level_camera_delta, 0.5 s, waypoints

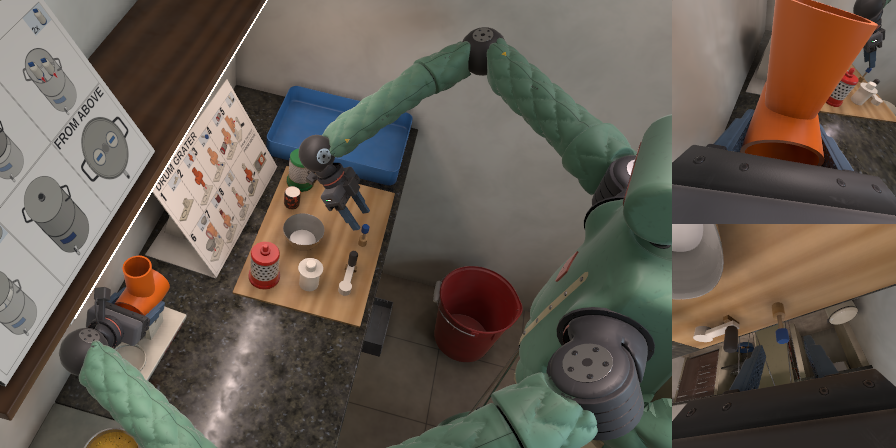R 196 1288 1134, 59 77 -26, 40 0 92, 54. L -288 1257 825, 30 42 86, 94 0 -33, 78. Camera 1389, 8 76 65, 99 -10 0

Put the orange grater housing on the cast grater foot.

R500500499500500500500 L500500500501499500520
